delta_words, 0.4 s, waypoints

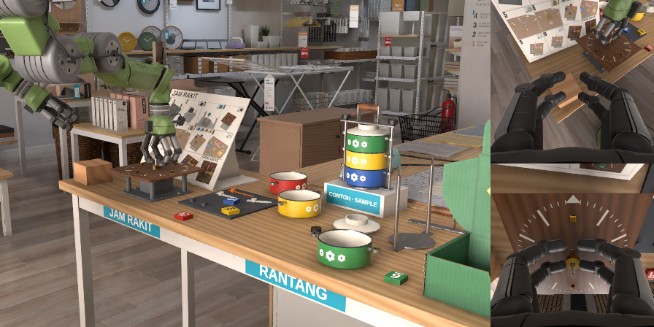R -246 380 1690, 0 100 0, 74 0 -67, 12, tips 18 -14 131, 18 14 131, -18 18 132, -18 -17 132. L -532 265 1783, 78 62 13, 17 0 -99, 21, tips 18 18 147, 18 -18 147, -18 -18 147, -18 18 147. Base. Camera 462, 0 22 98, 100 0 0

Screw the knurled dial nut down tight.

R left 1 down 3 ccw 1 open 4t500498500i500501500m500479487r500521486 L right 0 open 1t500500499i500500499m500500499r500500500 B500500500
